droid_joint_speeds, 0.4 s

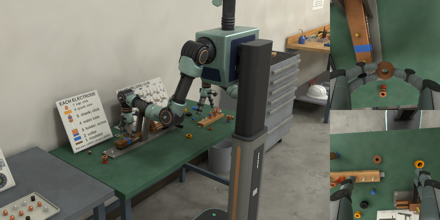R joints -15 -1 125 -1 -111 -91, 324 -235 146, 0 0 -100, 0 100 0, 126, tips 0 -75 146, 12 74 147, -12 74 147. L joints 10 11 92 11 -102 -7, 467 304 108, 0 0 -100, -99 13 0, 28, tips 0 24 129, 12 -22 130, -12 -21 131. Torso joints 825. Base. Camera -848 1486 940, 62 -70 -36, -75 -66 -1

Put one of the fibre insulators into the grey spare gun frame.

[-0.01, 0.00, 0.01, 0.00, 0.00, 0.00, 0.00, 0.000, 0.000, 0.000, 0.000, 0.000, 0.000, 0.000, 0.000, 0.000, 0.39, -0.07, -0.54, -0.09, 0.13, 0.20, 0.89, 0.000, -0.006, -0.004, 0.000, 0.003, 0.000, 0.000, 0.003, -0.004, 0.000, 0.000, 0.000, 0.000]
